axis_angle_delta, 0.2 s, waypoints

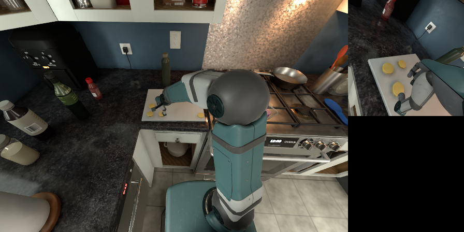R 541 252 964, 0 0 -100, 90 43 0, 32, tips 16 15 108, 16 79 108, 6 43 74. Base. Head 0 50. Camera 17 173 1539, 64 0 -77, 0 -100 0

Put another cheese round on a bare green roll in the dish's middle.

position: 0.1 0.0 -1.3; rotation: 0.75 0.42 0.52 0.2; gripper: 3.2; thumb: 0.0 0.0 0.0; index: 0.0 0.0 0.0; middle: 0.0 0.0 0.0
base: 0.0 0.0 0.0
